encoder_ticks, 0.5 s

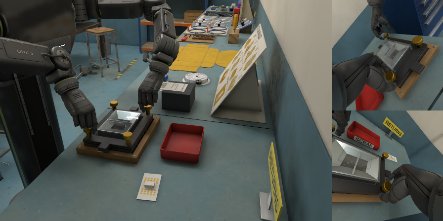R joints 102 45 -122 137 43 -80 116, 420 -150 75, -2 2 -100, 97 -24 -2, 21, tips 12 16 104, 12 63 105, 5 37 62, -9 34 55, -18 33 50. L joints 94 33 -111 92 122 -44 -51, 500 42 77, 0 1 -100, 4 100 1, 21, tips 13 -16 104, 13 -63 106, 5 -36 62, -8 -34 56, -18 -33 50. Torso joints 658. Base. Camera 929 -600 473, -43 77 -47, 87 49 -1
3207,2560,655,3603,2532,1141,3370,21,12,16,104,12,63,105,5,37,62,-9,34,55,-18,33,50,3118,2424,789,3092,3436,1544,1468,21,13,-16,104,13,-63,106,5,-36,62,-8,-34,56,-18,-33,50,658,0,0,2048

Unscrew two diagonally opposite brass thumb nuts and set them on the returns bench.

3362,2325,511,3521,2805,1126,3781,21,12,17,104,13,63,105,5,37,62,-9,34,56,-17,33,50,3050,2332,879,2906,3526,1253,1071,21,12,-16,104,13,-62,106,5,-36,62,-8,-34,56,-17,-32,50,659,0,0,2048
